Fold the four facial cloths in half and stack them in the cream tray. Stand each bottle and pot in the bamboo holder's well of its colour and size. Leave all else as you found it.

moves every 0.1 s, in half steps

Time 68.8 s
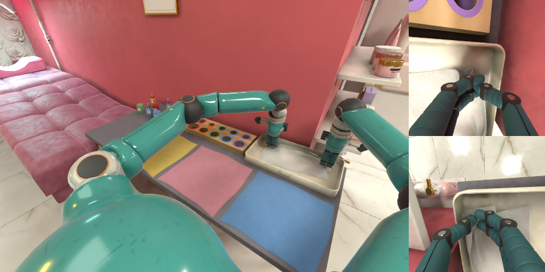C533 R609618381514598517440522423000t500492646i512503647m488506648e593570297 L567617408519595524558469576000t500501641i512505643m488507642e482566389

Rt500503499i500498499m500496498
Rt500506497i500496498m500493497
Rt500510495i500493497m500490496
Rt500511495i500492497m500489496
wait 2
R500496500 L500494500
R499490497m500490495 L499488497
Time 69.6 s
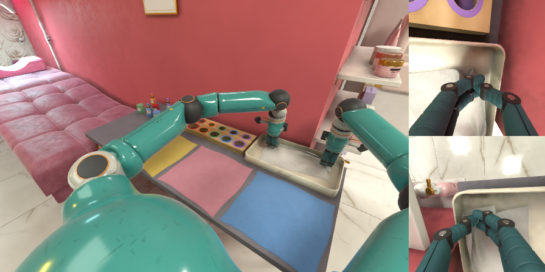C533 R609618381514598517440522423000t500493646i512500646m488505648e593570297 L567617408519595524558469576000t500501641i512505643m488507642e482566389

R497480497 L497480497
R496472494 L493474495
R493466490 L492468492
R492462488503500499500 L493464490499500502500
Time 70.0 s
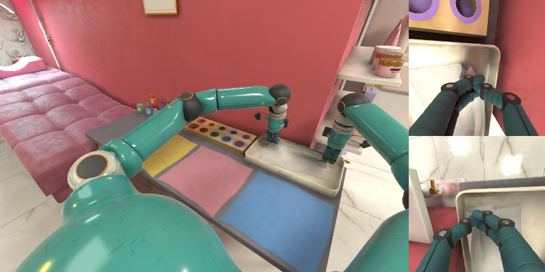C533 R608612379514598517440522423000t500493646i512500646m488505648e594568296 L566612407519595524558469576000t500501641i512505643m488507642e481563389

R491458485 L490460489t500483489
R489454484501500498500 L489456486
R486454483501500498500 L487456485
R486456478e504474480 L488456484497500501500
